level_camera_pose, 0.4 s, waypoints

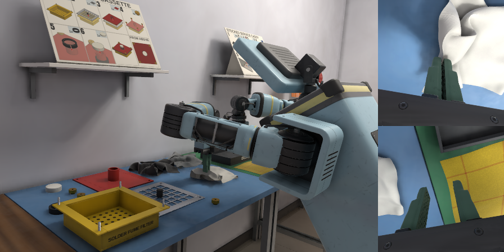R 238 308 1425, 1 100 1, 67 -1 74, 35. L 84 354 1210, 0 100 0, 67 -1 75, 2. Base. Camera 410, 1 15 99, 100 -4 0
R559577606501600501567499574035 L521589553500600500567499575002 B500500500

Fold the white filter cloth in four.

R559577606500600500567500574035 L517595548500600500567500574000
